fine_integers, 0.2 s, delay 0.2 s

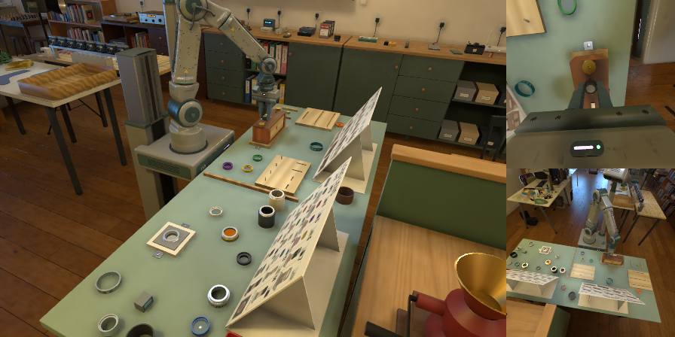R 315 226 128, 0 0 -100, -100 0 0, 23. Base. Camera 796 -965 680, -34 77 -54, 91 42 2
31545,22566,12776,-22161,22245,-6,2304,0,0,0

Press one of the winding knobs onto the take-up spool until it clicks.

31534,22522,12262,-22127,22233,36,0,3,2,-6
